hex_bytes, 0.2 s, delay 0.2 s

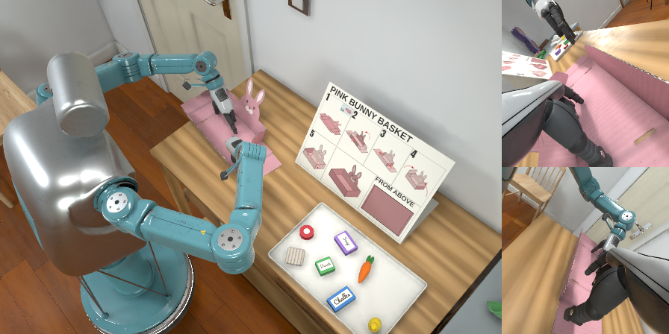R -145 1181 826, -4 99 11, -38 -11 92, 48, tips 15 4 124, 15 90 125, 6 44 75. L -194 1256 1051, 0 100 -1, -59 1 81, 72, tips 15 13 122, 15 -103 124, 6 -44 74. Base. Camera 1268, -7 83 56, 100 8 0

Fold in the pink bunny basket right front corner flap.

7C27A29487EF7FE7F67F880080080080080080080080080080080080080080080069D800800800800800800800800800800800800
